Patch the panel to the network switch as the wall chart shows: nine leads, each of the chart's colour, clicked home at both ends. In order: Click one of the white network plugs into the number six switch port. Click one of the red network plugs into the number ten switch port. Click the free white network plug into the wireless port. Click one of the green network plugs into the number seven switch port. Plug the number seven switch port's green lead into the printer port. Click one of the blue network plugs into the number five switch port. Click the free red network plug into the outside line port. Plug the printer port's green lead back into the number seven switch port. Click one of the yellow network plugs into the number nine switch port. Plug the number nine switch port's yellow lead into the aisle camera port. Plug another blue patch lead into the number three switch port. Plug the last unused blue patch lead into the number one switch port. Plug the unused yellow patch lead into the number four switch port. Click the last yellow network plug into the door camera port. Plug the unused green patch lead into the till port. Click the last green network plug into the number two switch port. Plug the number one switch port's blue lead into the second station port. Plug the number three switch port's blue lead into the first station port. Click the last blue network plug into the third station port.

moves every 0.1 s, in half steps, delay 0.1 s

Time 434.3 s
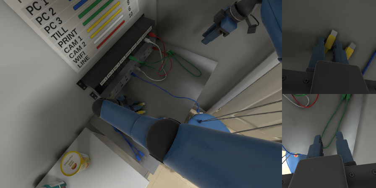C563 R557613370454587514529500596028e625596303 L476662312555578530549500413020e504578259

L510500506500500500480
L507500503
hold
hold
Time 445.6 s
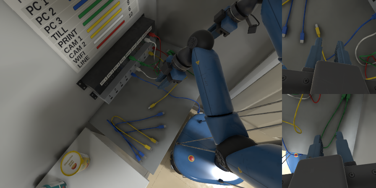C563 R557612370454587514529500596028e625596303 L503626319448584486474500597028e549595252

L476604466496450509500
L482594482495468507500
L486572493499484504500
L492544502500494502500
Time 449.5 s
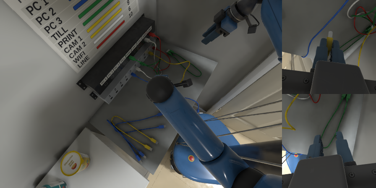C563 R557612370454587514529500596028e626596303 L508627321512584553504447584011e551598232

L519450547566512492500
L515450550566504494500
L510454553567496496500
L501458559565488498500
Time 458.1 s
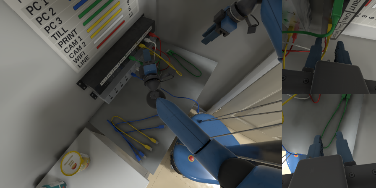C563 R557612370454587514529500596028e626596303 L493609354486500599500400500028e552598232

L540454469
L525470482502500500500
L509486494
hold
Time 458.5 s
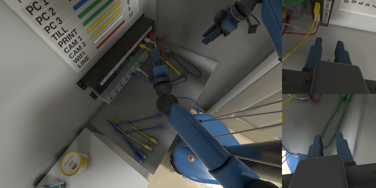C563 R557612370454587514529500596028e626596303 L500601347486500599500400500028e557598226

hold
hold
R500494500 L500496500
R500482500e498484502 L502484500e500484500
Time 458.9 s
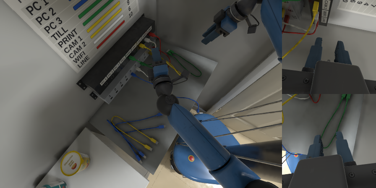C563 R557612370454587514529500596028e626596303 L500601347486500599500400500028e557598225

R500470500e500468500 L500470500e500468500
R500470500e502464498 L500468500e500464500
R500480500e500476500 L500480500e500476500
hold
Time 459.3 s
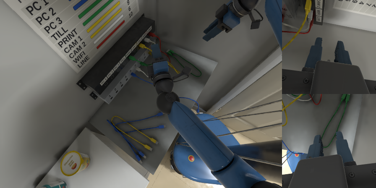C563 R557607370454587514529500596028e625591303 L500595347486500599500400500028e557593225

hold
hold
L500498500
hold
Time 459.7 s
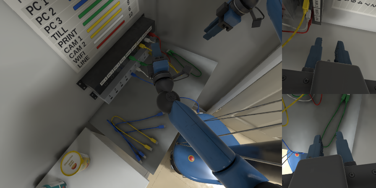C563 R557606370454588514529500596028e625590303 L500594347486500599500400500028e557592226

L504498499497504503500
L513500501490512508500
L517508502480518511500
L513526495464520512500
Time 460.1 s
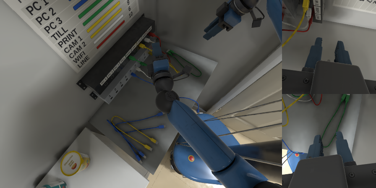C563 R557606370454587514529500596028e625590303 L502594348490503599503400503028e556592226

L498546482449518509500
L476562466441508501500
L457570452438494495500
L442570439439482491500
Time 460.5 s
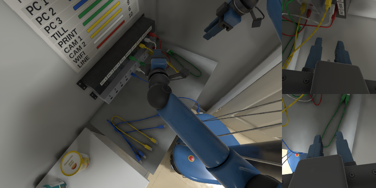C563 R557606370454587514529500596028e625590303 L501604344501537593510407537028e553592230

L436564430442474486500
L435556426445466483500
L435550426451460482500
L438544423455456483500
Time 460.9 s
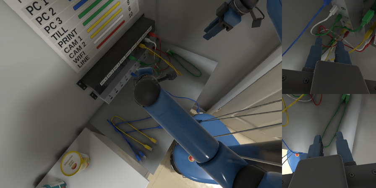C563 R557606370454587514529500596028e625590303 L488618329492573568491432573028e548592234

L443538425459452482500
L447534428463448481500
L454530430465446481500
L459528433469446482500
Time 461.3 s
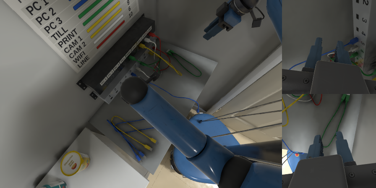C563 R557606370454587514529500596028e625590303 L475627312485591538454460579028e543591239

L464528436472444484500
L469528441472442484500
L472528445474442483500
L475528444474444485500
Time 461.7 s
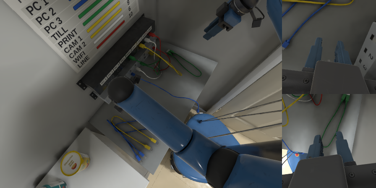C563 R557606370454587514529500596028e625590303 L467633298488599510420484558028e536589243

L481528443472444486500
L486528444471442488500
L490528445469444488500
L496530446469446488500
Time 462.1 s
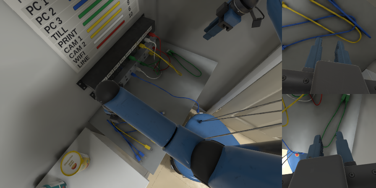C563 R557606370454587514529500596028e625590303 L462640284502599484401504514028e526585248

L503530446467446489500
L508528445465446489500
L514526444463448490500
L522526444461450488500
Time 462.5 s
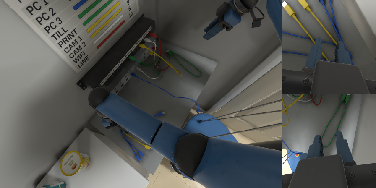C563 R557606370454587514529500596028e625590303 L463646273519592466404511476028e519582251

L531524444461452488500
L537518447461458488500
L539514453465464489500
L535508464471474490500
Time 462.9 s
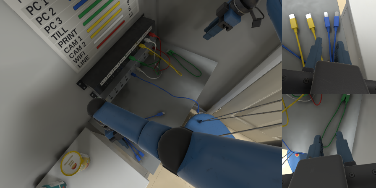C563 R557606370454587514529500596028e625590303 L470652260544574450422505438028e508576254

L526504478482484494500
L510500492491492498500
hold
hold
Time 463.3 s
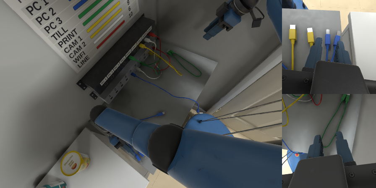C563 R557606370454587514529500596028e625590303 L475653255553566447429500429028e505573255

L500500500
L502502500502502500493
L506504499
L509510496502502502500
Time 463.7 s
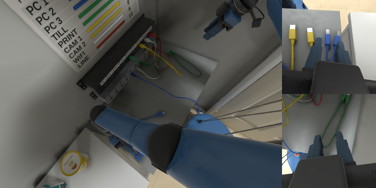C563 R557606370454587514529500596028e625590303 L475653255553566447429500430028e505574255

L513516495503502503500
L515518493503502503500
L512520491503502503500
L508520492505500505500
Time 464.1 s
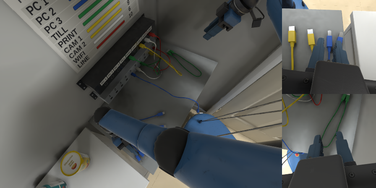C563 R557606370454587514529500596028e625590303 L477656254551568447428500431021e509577253

L507518492505500505500
L505514495
L505514495502500502500
L505516495502500502479
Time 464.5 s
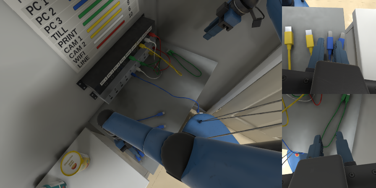C563 R557606370454587514529500596028e625590303 L478659253548571449428500431021e512579251

hold
hold
hold
hold
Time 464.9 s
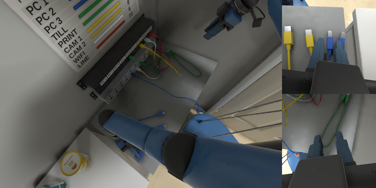C563 R558606370453587514529500596028e625590303 L479659253547572449427499431021e513579251

hold
hold
hold
L492494510508508500500
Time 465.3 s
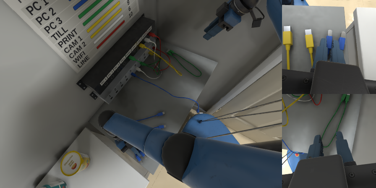C563 R557606370454587514529500596028e625590303 L479660253548572450428500431011e513579250

L477480526516516500500
L466468540525526503500
L464464549534534505500
L464460553540540506500
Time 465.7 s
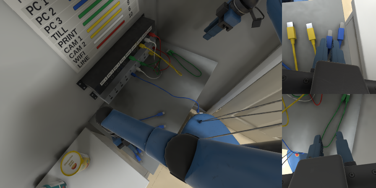C563 R557606370454588514529500596028e625590303 L473656259539580455418508443011e517582250

R502500500 L467456554542544507500
L474458551545548509500
L484466547544550507500
L493474542542550505500
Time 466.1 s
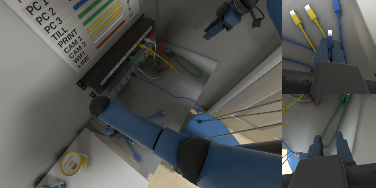C563 R557606370454587514529500596028e625590303 L467648270523593470405516474011e522584247

L501480541542550503500
L507486541542550503500
L511488541540550506500
L515490540540552506500
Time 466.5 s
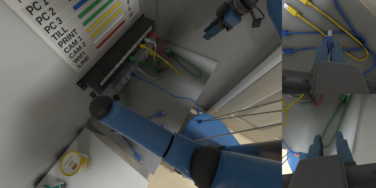C563 R557606370454587514529500596028e625590303 L467643279513599494402513517011e529587243

L517492541542552507500
L520492543543550509500
L521490540543548511500
L523486540544546515500
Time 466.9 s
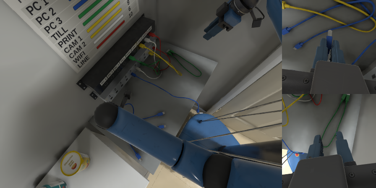C563 R557606370454587514529500596028e625590303 L470641288510597521417496555011e535589239

L524482542545544517500
L524480542545542519500
L524478542548540522500
L522474544550538524500
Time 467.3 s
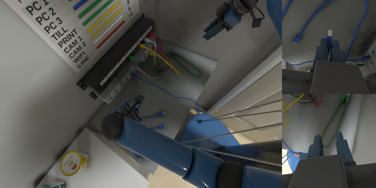C563 R557606370454587514529500596028e625590303 L475637297510587549442465573011e542591235

L522472542551534526500
L520474543551530528500
L518474543554524529500
L511476543557518528500
